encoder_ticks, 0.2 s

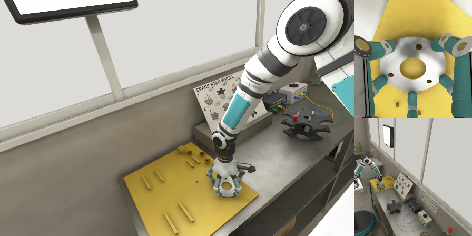R joints -8 32 122 0 26 -61, 488 59 849, 0 0 -100, 38 93 0, 91, tips 0 -54 146, 53 -17 146, 33 42 146, -33 43 146, -50 -17 146. Torso joints 701. Base. Camera 105 424 1489, 78 -39 -48, -52 -84 -16
1962,2409,3440,2054,2341,1358,91,0,-54,146,53,-17,146,33,42,146,-33,43,146,-50,-17,146,701,0,0,2048

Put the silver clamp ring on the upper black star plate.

1961,2407,3443,2052,2341,1360,76,0,-27,139,8,-2,129,5,6,129,-5,7,129,-7,-2,128,701,0,0,2048
